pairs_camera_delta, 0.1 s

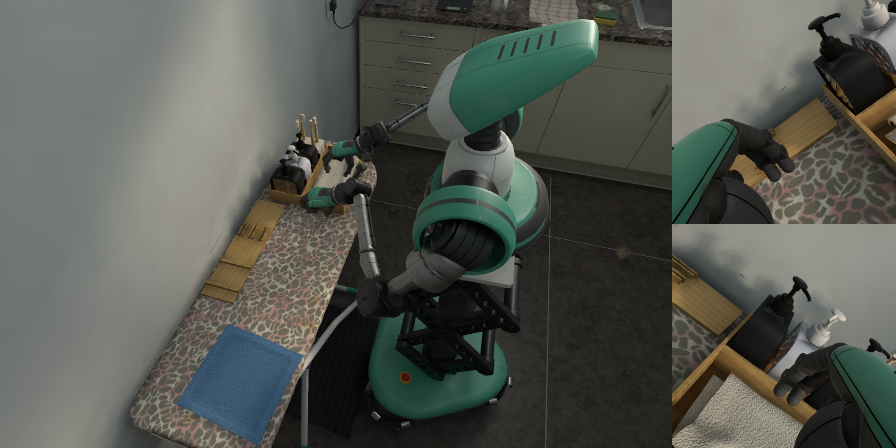R 4 -186 1510, -18 63 76, -95 -30 2, 47, tips 15 16 124, 23 78 125, 6 78 125, -10 40 66, -21 39 59. L -59 -46 1395, -16 54 83, 92 38 -8, 48, tips 15 -15 125, 24 -78 125, 6 -78 125, -10 -40 66, -21 -39 59. Base. Camera 1903, -5 -65 -76

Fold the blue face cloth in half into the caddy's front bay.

R: position x=+0 y=+0 z=+0 grip=-1 thumb thumb_x=+0 thumb_y=+0 thumb_z=+0 index index_x=+0 index_y=+0 index_z=+0 middle middle_x=+0 middle_y=+0 middle_z=+0 ring ring_x=+0 ring_y=+0 ring_z=-1 little little_x=+0 little_y=+0 little_z=+0 | L: position x=+0 y=+0 z=+0 grip=+1 thumb thumb_x=+0 thumb_y=+0 thumb_z=+0 middle middle_x=+0 middle_y=+0 middle_z=+0 ring ring_x=+0 ring_y=+0 ring_z=-1 little little_x=+0 little_y=+0 little_z=+0 | base forward=+0 left=+55 turn_left=-0.1
